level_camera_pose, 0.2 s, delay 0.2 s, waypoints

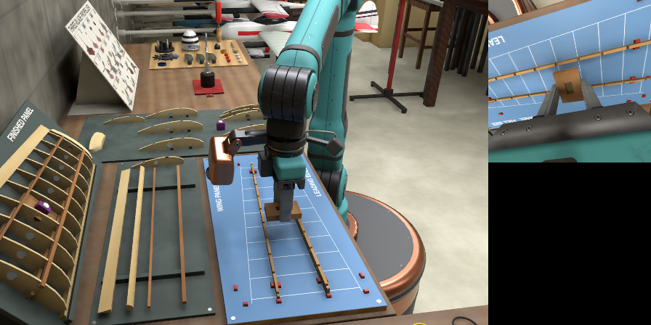R 71 484 698, 0 100 1, 14 1 -99, 40. Camera 538, 0 49 87, 100 0 0
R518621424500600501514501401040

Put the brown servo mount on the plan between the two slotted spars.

R518627424500600500513500401030
